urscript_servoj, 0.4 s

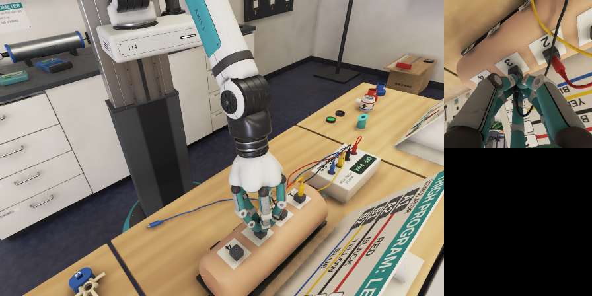R joints 0 59 83 -8 22 -6, 738 -10 145, 29 -5 -96, 93 25 27, 9, tips 0 -14 148, 9 -2 145, 6 10 148, -7 10 149, -15 -2 149. Torso joints 861. Base. Camera 1012 -244 581, -71 40 -58, 52 85 -6
servoj([-0.0043, 1.0239, 1.4467, -0.1459, 0.3778, -0.1097])
rq_move(240)
set_thumb([0.000, -0.014, 0.148])
set_index([0.009, -0.002, 0.145])
set_middle([0.006, 0.010, 0.148])
set_ring([-0.007, 0.010, 0.149])
set_little([-0.015, -0.002, 0.149])
set_torso([0.861])
set_base([0.000, 0.000, 0.0000])

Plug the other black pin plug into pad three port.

servoj([-0.0055, 1.0325, 1.4404, -0.1452, 0.3781, -0.1086])
rq_move(255)
set_thumb([0.000, -0.006, 0.145])
set_index([0.004, -0.002, 0.143])
set_middle([0.003, 0.005, 0.145])
set_ring([-0.004, 0.004, 0.145])
set_little([-0.008, -0.003, 0.146])
set_base([0.000, 0.000, -0.0001])
